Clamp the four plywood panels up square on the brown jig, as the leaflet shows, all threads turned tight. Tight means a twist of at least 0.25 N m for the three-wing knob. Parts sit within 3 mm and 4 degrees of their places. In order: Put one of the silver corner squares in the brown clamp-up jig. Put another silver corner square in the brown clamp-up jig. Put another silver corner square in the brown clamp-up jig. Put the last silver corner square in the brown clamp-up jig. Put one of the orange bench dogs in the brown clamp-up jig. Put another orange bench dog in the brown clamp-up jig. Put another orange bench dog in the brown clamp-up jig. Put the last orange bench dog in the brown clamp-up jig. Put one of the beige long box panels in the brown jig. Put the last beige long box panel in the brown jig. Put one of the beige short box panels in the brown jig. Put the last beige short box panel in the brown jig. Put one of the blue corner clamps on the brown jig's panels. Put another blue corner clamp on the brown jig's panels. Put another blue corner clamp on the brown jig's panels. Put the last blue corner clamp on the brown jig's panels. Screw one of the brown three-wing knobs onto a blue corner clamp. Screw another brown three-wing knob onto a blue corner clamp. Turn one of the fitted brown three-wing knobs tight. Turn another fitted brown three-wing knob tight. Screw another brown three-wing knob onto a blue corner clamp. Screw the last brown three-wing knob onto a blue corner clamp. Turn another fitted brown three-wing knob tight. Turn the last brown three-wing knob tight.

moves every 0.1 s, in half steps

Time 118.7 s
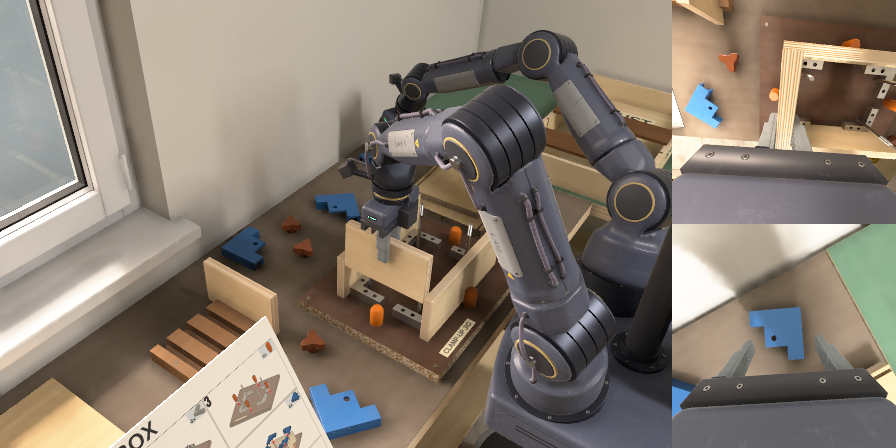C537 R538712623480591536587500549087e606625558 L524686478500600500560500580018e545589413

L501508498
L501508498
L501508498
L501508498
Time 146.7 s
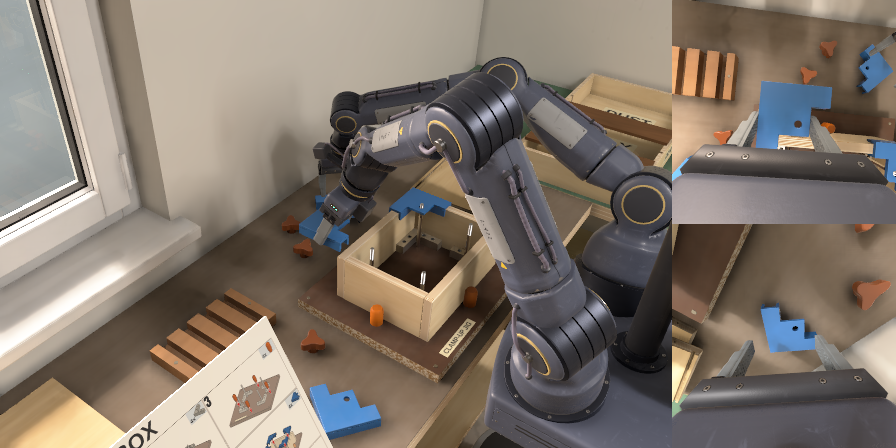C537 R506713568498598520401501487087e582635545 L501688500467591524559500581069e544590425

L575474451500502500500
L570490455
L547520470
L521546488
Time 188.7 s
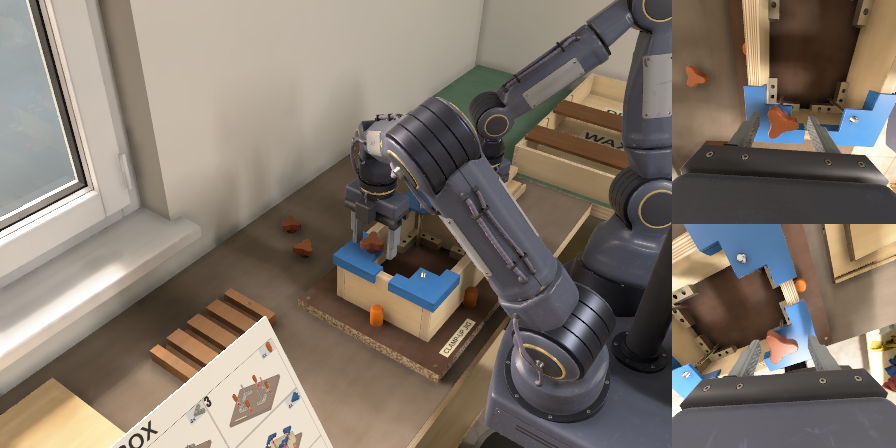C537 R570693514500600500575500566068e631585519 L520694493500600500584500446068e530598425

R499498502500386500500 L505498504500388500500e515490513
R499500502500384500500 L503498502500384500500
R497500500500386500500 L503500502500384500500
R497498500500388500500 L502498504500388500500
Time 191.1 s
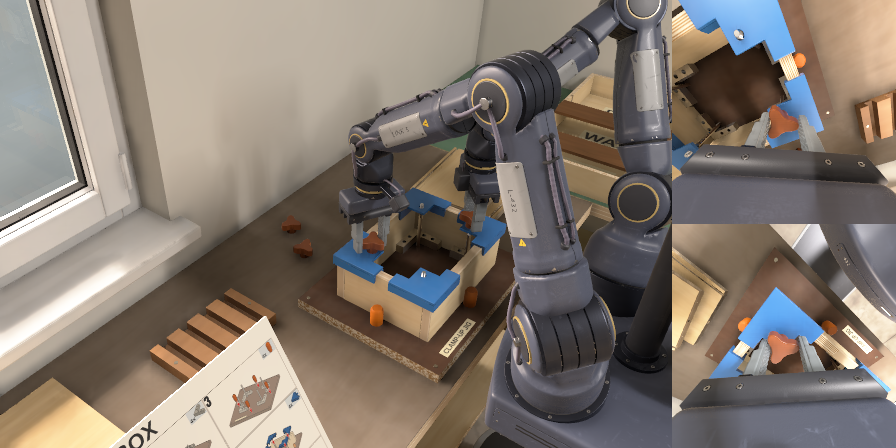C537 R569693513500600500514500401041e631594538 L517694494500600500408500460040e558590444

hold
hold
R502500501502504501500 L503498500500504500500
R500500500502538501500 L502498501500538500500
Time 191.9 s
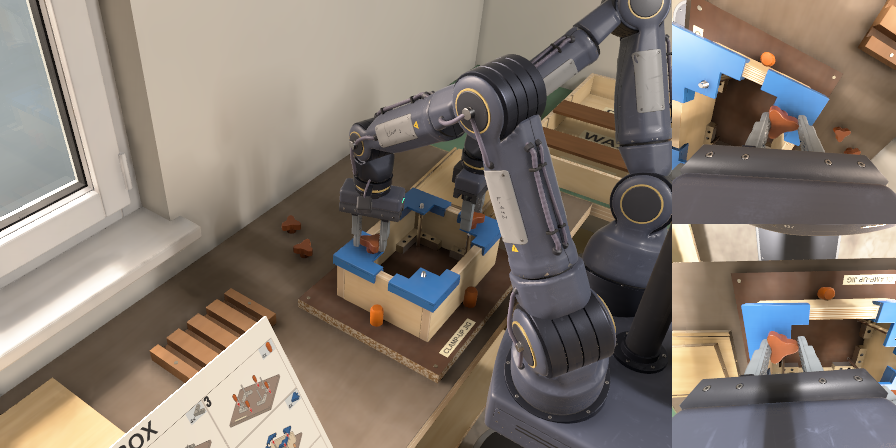C537 R568693513500600500437500422039e631592535 L518694495500600500408500540039e553590441

R499500504502612501500 L506498502500612500500
R501500506502610501500 L507498500500612500500
R501500506501612498500 L507498500500612500500
R504500505501610498500 L508498499500608500500
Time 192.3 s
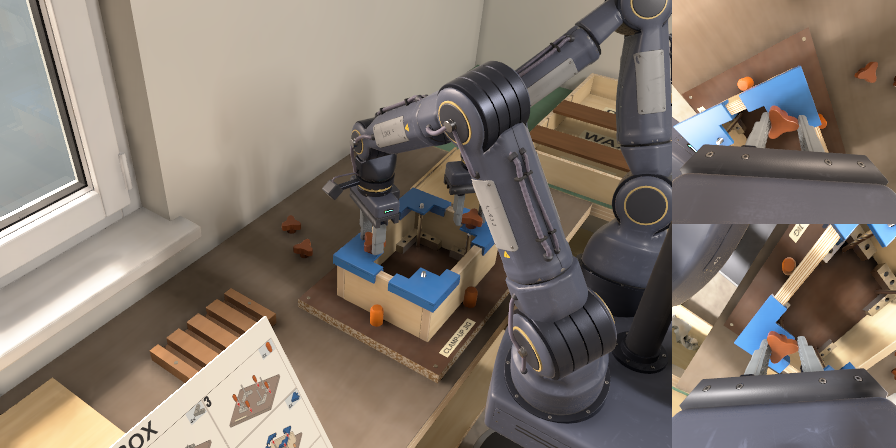C537 R568693514500600500400500496039e630590531 L518694496500600500470500595039e547591437

R504500505501610498500 L508498499500608500500
R505500504501610498500 L508498496500610500500
R506500505501610498500 L508498496500610500500
R508500503501612498500 L506498495500612500500
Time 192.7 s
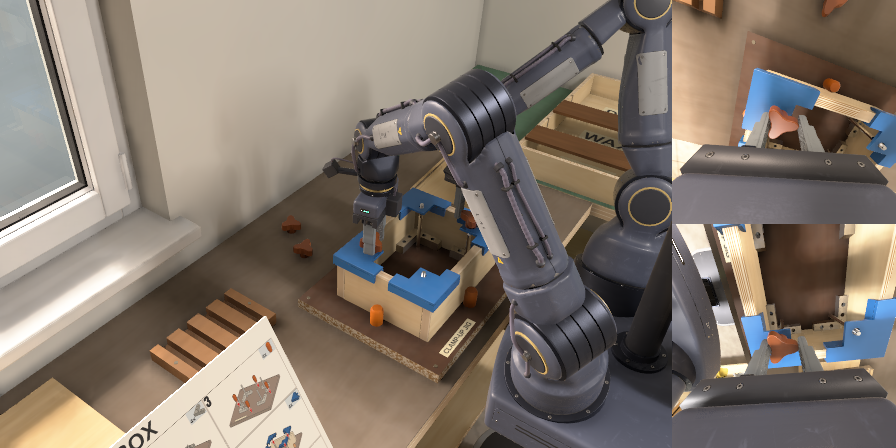C537 R568693515500600500430500571039e630588527 L519694495500600500551500586039e542593433

R508500503501612498500 L506498495500612500500
R507500500501608498500 L505498494500608500500
R507500500501610498500 L505500494500610500500
R508500499500610500500 L503498492500610500500
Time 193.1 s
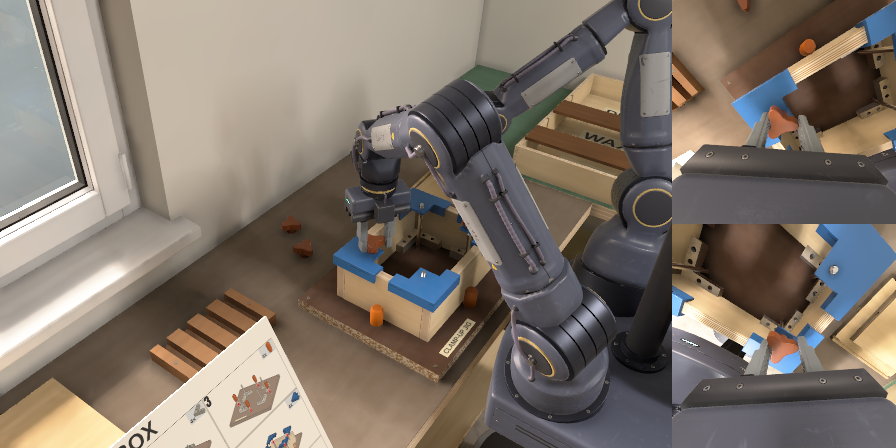C537 R569693515500600500506500600039e631587523 L520694494500600500598500520039e537595430

R507500498500610500500 L503498492498608499500
R507500498500608500500 L500498493500608500500
R505500496500610500500 L500498493500612500500
R505500496500612500500 L499498494500612500500
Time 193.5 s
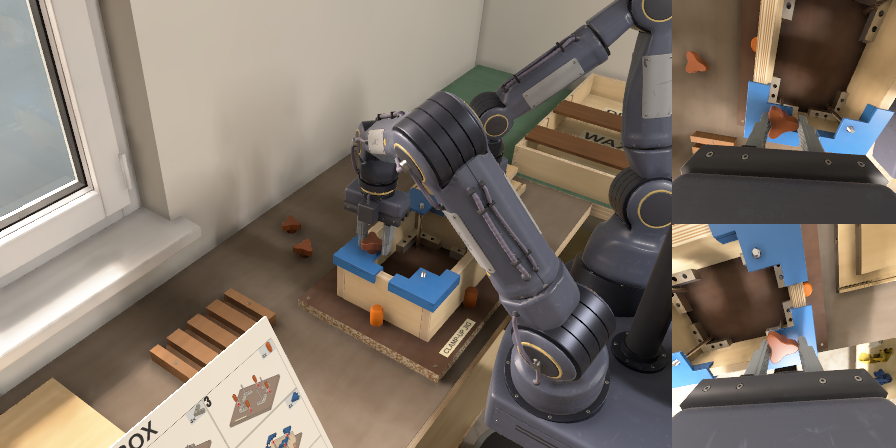C537 R570693514500600500578500562039e631585519 L520694493500600500581500441039e533597426

R504500495500610500500 L498498496500610500500
R504500495500608500500 L498498496500608500500e471520486
R502500494500610500500 L497498498500610500500
R501500496500610500500 L497498498500610500500
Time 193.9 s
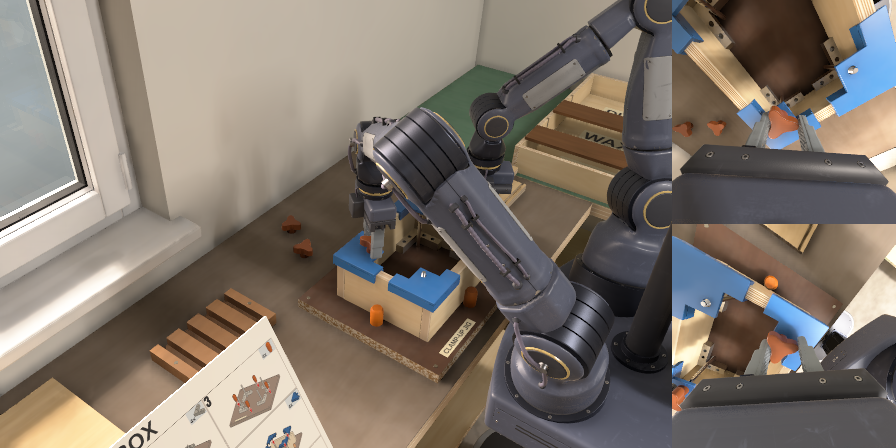C537 R570694514500600500600500496039e630584516 L519694493500600500522500402039e527601423

R499500494500612500500 L497500500500612500500
R499500494500610500500 L497500500500610500500
R498500496500610500500 L499500502500610500500
R497500498500612500500 L499500502500612500500
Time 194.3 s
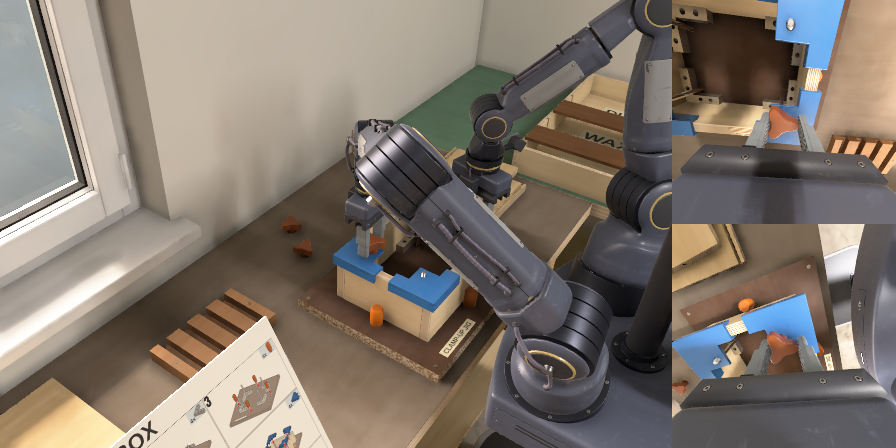C537 R570694513500600500554500416039e629583511 L518694494500600500433500426039e522605421

R497500498500606500500 L500498503500606500500
R498500499500572500500 L500498503500572500500
R500500500500530500500 L502498501500530500500
hold
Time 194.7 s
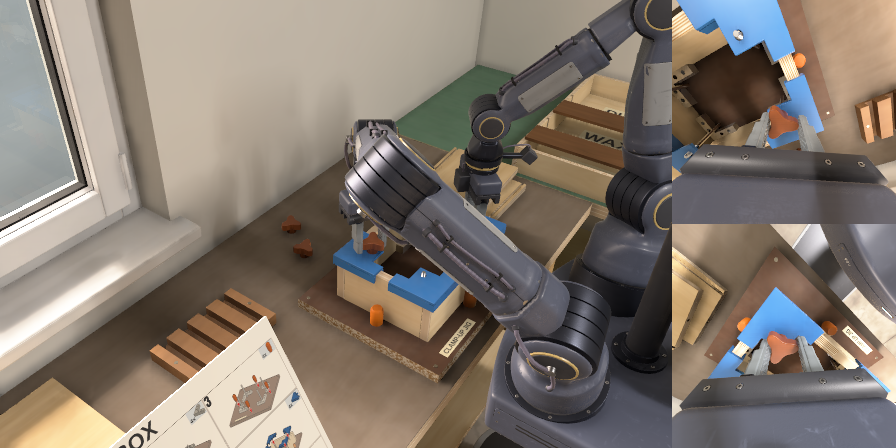C537 R569694513500600500514500401039e628583508 L517694494500600500408500461039e518608421

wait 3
L503498500
hold
hold
R503500500500498500529 L503498500500500500529
hold
hold
L503498500
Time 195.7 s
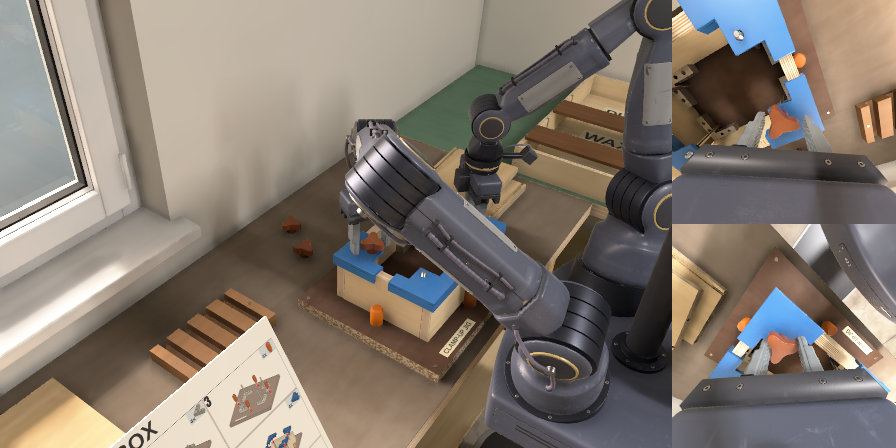C537 R569694513500600500515500401040e628583508 L518694494500600500408500461061e518608421

hold
R501498498
hold
hold
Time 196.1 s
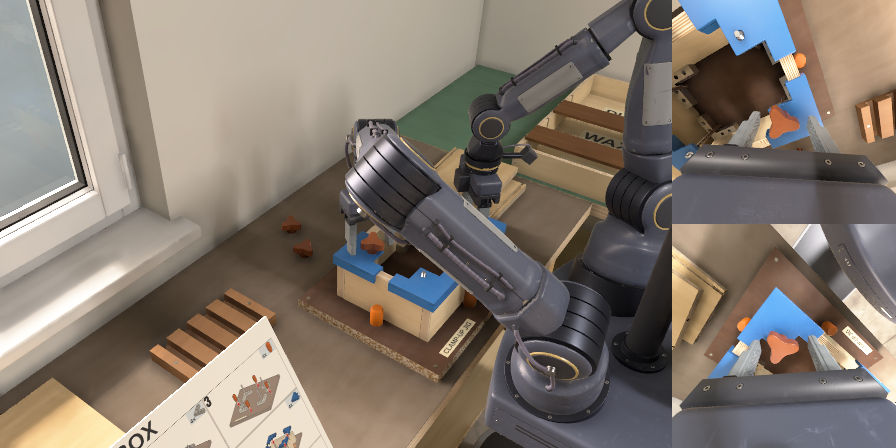C537 R569694513500600500515500401068e628583508 L518694494500600500408500461068e519608421

R503500500500482500500 L501500498500482500500
R504500501500438500500 L502500497500436500500
R507500500500400500500 L504498495500400503500
R507498500500386500500 L505498496500386503500
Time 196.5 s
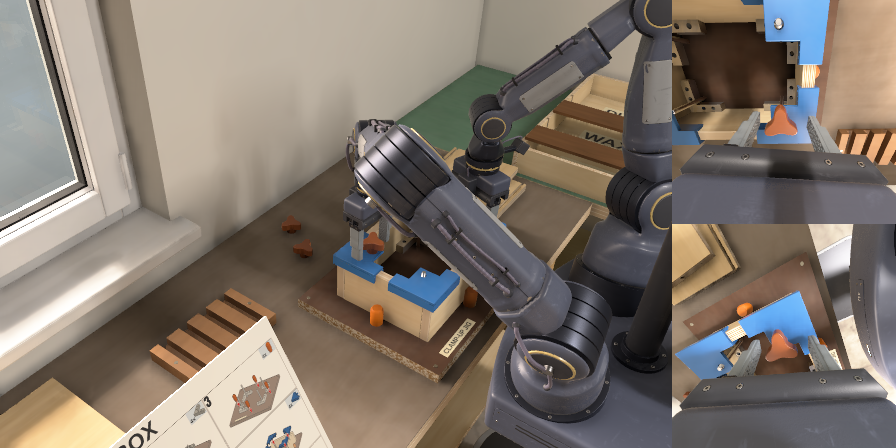C537 R570694513500600500563500422068e629583511 L518694493499600500441500420068e521605421

R506498502500384500500 L505498496500384500500
R505500504500386500500 L505498496500384500500e519484509
R502500504499388502500 L507498498500388500500
R502498504499386502500 L507498498500386500500
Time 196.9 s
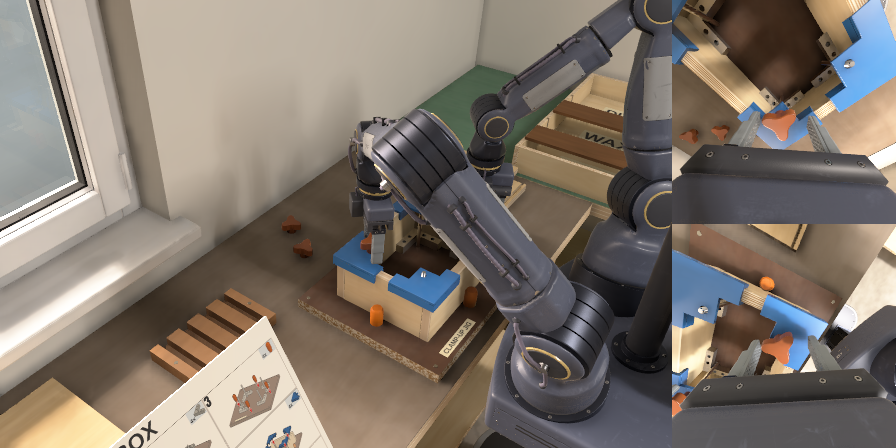C537 R570694514500600500600500498068e630584515 L519694493500600500524500403068e526601423

R502498504500386500500 L506498499500386500500
R500498503500386500500 L506498502500386500500
R498500503500384500500 L506500502500384500500
R498500503500386500500 L506498502500386500500
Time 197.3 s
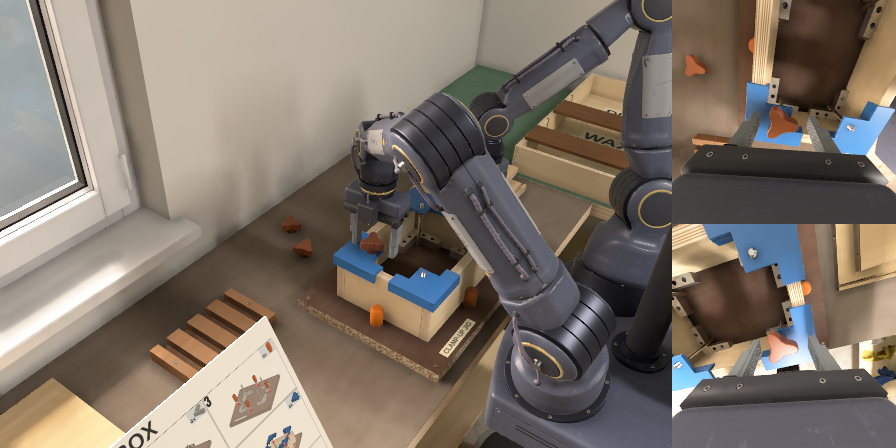C537 R570694515500600500566500575068e631585519 L520694494500600500590500456068e532597426

R499498502500388500500 L506498502500388500500
R499498502500386500500 L504498505500386500500
R497500500500386500500 L502498504500384500500
R496500499500388500500 L500500503500386500500
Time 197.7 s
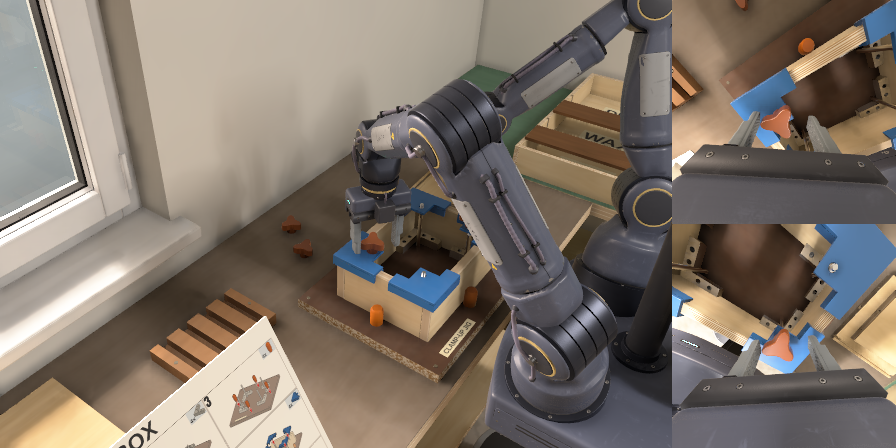C537 R569694515500600500486500599068e631587523 L520694494500600500591500541068e537595430

R497498498500384500500 L499500504500386500500
R497498498500386500500 L499498504500386500500
R498500496500388500500 L499498502500388500500
R499500494500384500500 L497498500500386500500
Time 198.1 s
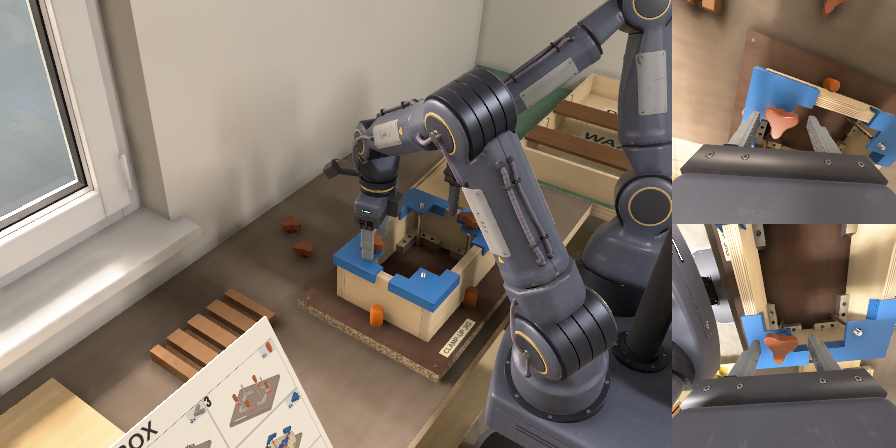C537 R568694515501600500415501553068e630588527 L520694495500600500528500596068e542593433

R499498494500384500500 L497498500500384500500
R499498494500386500500 L497498500500386500500
R502500494499386502500 L496500499500386500500
R502500494499386502500 L495500496500384500500e518496516
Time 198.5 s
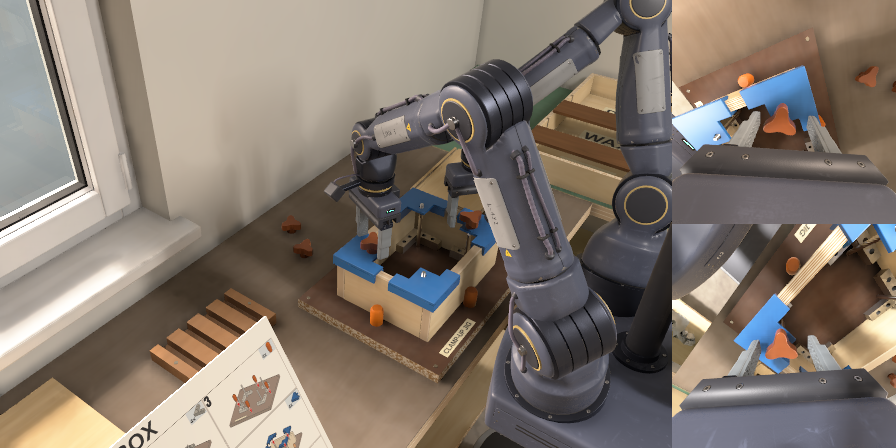C537 R568694514500600500405500469068e630590531 L519694496500600500445500583068e548591438

R502498494500386500500 L498498496500384500500
R504498495500386500500 L498498496500386500500
R505500496500386500500 L498500496499388502500
R505500496500386500500 L499500494499386502500
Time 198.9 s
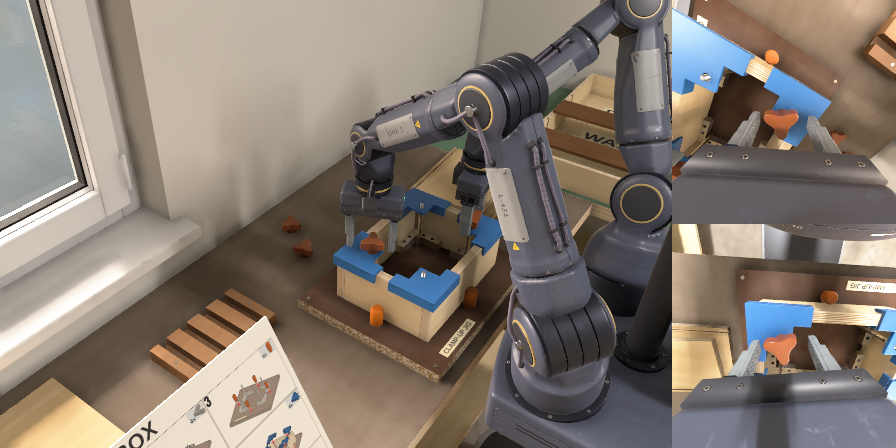C537 R569694513500600500462500407068e630592535 L518694495500600500401500511068e553590441

R505498496500396500500 L499498494500396500500
R504498498500420500500 L501498496502422501500
R504500498500450500460 L501498496502450501460
R504500498500476500460 L501500496500476500460
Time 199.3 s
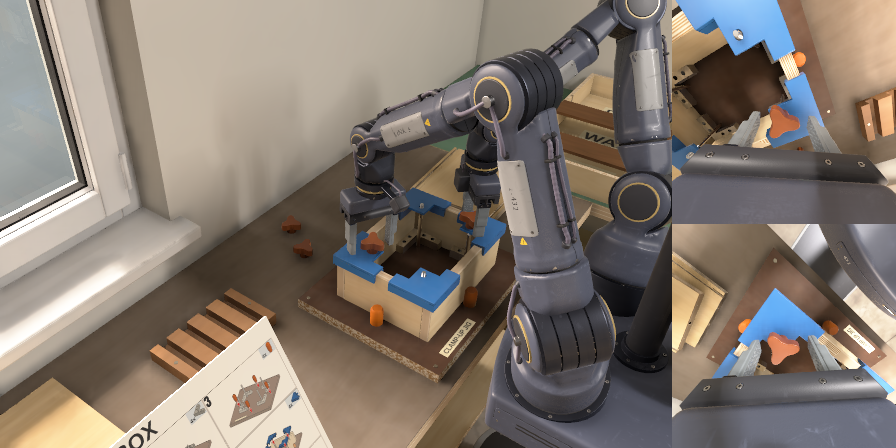C537 R569694513500600500512500401068e631594538 L518694494499600501408500462068e559590445

R501498498500494500460 L501500498500494500460
L501498498500500500466
hold
R501500498500500500469
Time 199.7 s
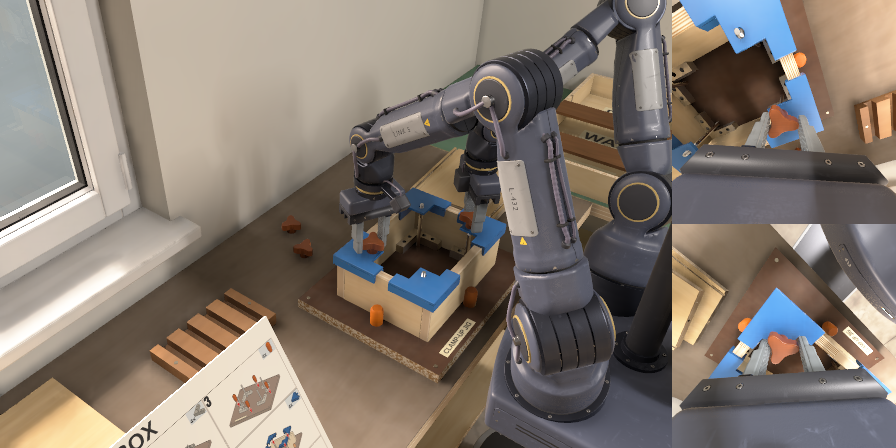C537 R569694512500600500515500401039e631594538 L517694494499600500409500459039e559590445

hold
hold
R500500500500518500500 L503498500500518500500
R500500500500562500500 L504498501500560500500
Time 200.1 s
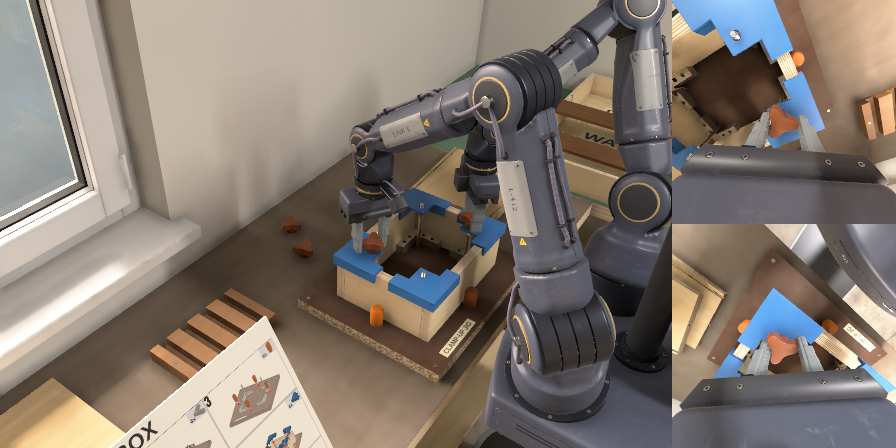C537 R569694512500600500503500400039e631594538 L517694494499600500405500470039e558590445

R497500500502596501500 L505498504500598500500
R499500502502608501500 L505498504500608500500
R498500503502610501500 L506498502500610500500
R499500504502608501500 L506498502500610500500
